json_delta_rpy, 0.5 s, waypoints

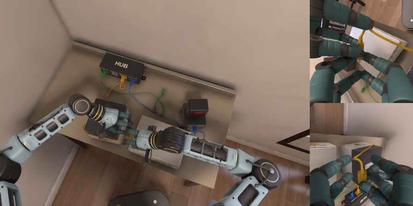R 393 -71 220, 28 64 -72, 26 67 70, 32, tips 19 -24 131, 19 24 131, -19 24 131, -19 -24 131. L 447 -72 212, -31 -67 -67, 0 71 -71, 5, tips 18 8 130, 19 -13 131, -19 -5 128, -19 5 128. Base. Camera 191 -127 1084, 36 -7 -93, -18 -98 0

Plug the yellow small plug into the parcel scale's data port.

{"right": {"position": {"x": 0.1, "y": 4.4, "z": -3.7}, "rotation": {"roll": 0.1, "pitch": -0.2, "yaw": -0.2}, "grip": 0.19, "thumb": {"thumb_x": 0.0, "thumb_y": 5.0, "thumb_z": 0.0}, "index": {"index_x": 0.0, "index_y": -5.0, "index_z": 0.0}, "middle": {"middle_x": 0.0, "middle_y": -5.0, "middle_z": 0.0}, "ring": {"ring_x": 0.0, "ring_y": 5.0, "ring_z": 0.0}}, "left": {"position": {"x": -0.2, "y": -0.3, "z": 0.0}, "rotation": {"roll": 0.0, "pitch": 0.1, "yaw": 0.0}, "grip": 0.00, "thumb": {"thumb_x": 0.1, "thumb_y": -21.7, "thumb_z": -12.4}, "index": {"index_x": 0.0, "index_y": 33.8, "index_z": -20.8}, "middle": {"middle_x": 0.0, "middle_y": 23.4, "middle_z": -15.5}, "ring": {"ring_x": 0.0, "ring_y": -23.2, "ring_z": -15.4}}, "base": {"forward": 0.1, "left": 0.0, "turn_left": 0.0}}
